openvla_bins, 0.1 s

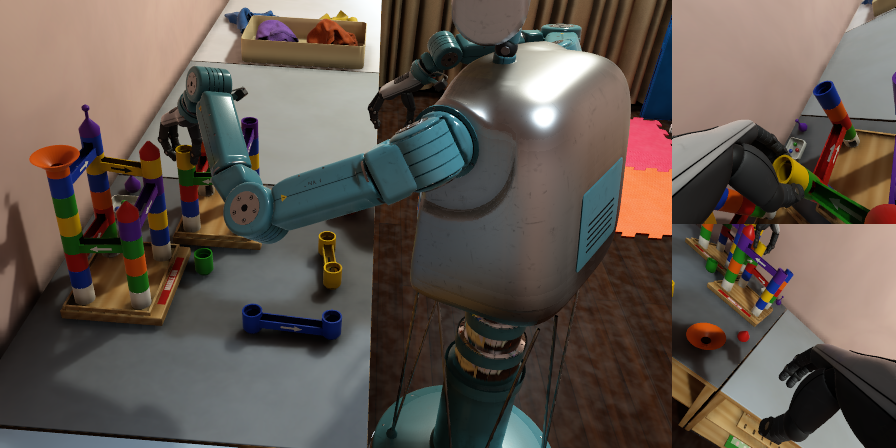R 138 -247 1716, -4 82 57, -99 -13 10, 57, tips 15 11 124, 21 82 126, 4 83 126. L -316 -144 1448, -2 80 60, 83 35 -43, 29, tips 15 -23 124, 21 -67 125, 4 -66 125. Base. Camera 1663, 4 -82 -57

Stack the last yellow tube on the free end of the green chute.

128 128 128 128 128 128 152 128 128 128 128 128 128 128 128 128 128 128 128 128 128 128 38 128 128 128 128 128 128 128 128 128 128 128 128
